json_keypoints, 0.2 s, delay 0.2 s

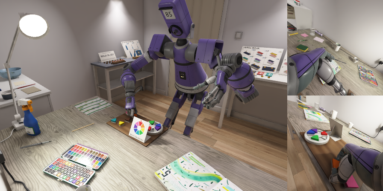R 452 -110 762, -12 21 -97, 87 50 0, 15, tips 17 26 107, 17 69 108, 6 43 74, -10 40 66. L 483 325 1057, 47 -62 -62, -69 -70 18, 96, tips 15 12 123, 21 -106 124, 4 -106 125, -13 -107 122. Base. Camera 1134 571 1342, -69 -61 -40, -66 75 -1
{"right": {"points": [466.9, -135.2, 878.3, 436.8, -118.4, 762.1, 467.2, -100.8, 762.0], "thumb": [17.0, 25.8, 106.8], "index": [17.0, 68.6, 108.3], "middle": [6.2, 43.3, 74.0], "ring": [-9.8, 39.9, 65.9]}, "left": {"points": [426.6, 399.4, 1132.1, 443.1, 283.9, 1067.6, 523.4, 365.1, 1047.2], "thumb": [15.0, 12.0, 123.1], "index": [21.1, -105.6, 124.2], "middle": [4.0, -106.2, 125.3], "ring": [-12.6, -106.9, 121.5]}, "base": [0.0, 0.0, 0.000]}

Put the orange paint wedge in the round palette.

{"right": {"points": [466.9, -135.4, 886.7, 443.2, -114.9, 770.4, 460.6, -104.9, 770.4], "thumb": [17.6, 31.3, 104.0], "index": [18.3, 62.0, 105.8], "middle": [6.3, 43.4, 69.4], "ring": [-9.8, 40.5, 61.3]}, "left": {"points": [426.7, 399.3, 1132.0, 443.2, 283.9, 1067.5, 523.6, 365.0, 1047.1]}}
